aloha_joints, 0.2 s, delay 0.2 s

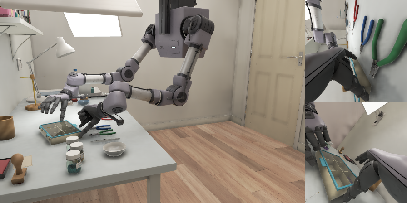R joints 39 -9 55 61 -51 -72, 700 6 804, 37 49 -79, 47 63 62, 96, tips 15 -12 123, 26 105 124, 5 106 125, -16 106 122, -40 102 103. L joints 18 0 88 50 -68 -117, 618 132 768, 76 -14 -64, 12 99 -7, 71, tips 15 12 123, 26 -104 124, 5 -43 75, -11 -40 66, -27 -38 60. Torso joints 464. Base. Camera 803 1111 1108, -48 -85 -23, -87 49 0
[0.313, -0.001, 1.531, 0.873, -1.179, -2.035, 0.74, 0.015, 0.012, 0.123, 0.026, -0.104, 0.124, 0.005, -0.043, 0.075, -0.011, -0.040, 0.066, -0.027, -0.038, 0.060, 0.675, -0.149, 0.959, 1.059, -0.897, -1.263, 1.00, 0.015, -0.012, 0.123, 0.026, 0.105, 0.124, 0.005, 0.106, 0.125, -0.016, 0.106, 0.122, -0.040, 0.102, 0.103, 0.464, 0.000, 0.000, 0.000]

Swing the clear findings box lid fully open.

[0.363, -0.008, 1.447, 0.876, -1.156, -2.063, 0.74, 0.015, 0.012, 0.123, 0.026, -0.104, 0.124, 0.005, -0.044, 0.075, -0.011, -0.040, 0.066, -0.027, -0.038, 0.060, 0.685, -0.159, 0.917, 1.071, -0.876, -1.295, 1.00, 0.015, -0.012, 0.123, 0.026, 0.105, 0.124, 0.005, 0.106, 0.125, -0.016, 0.106, 0.122, -0.040, 0.102, 0.103, 0.464, 0.000, 0.000, 0.000]
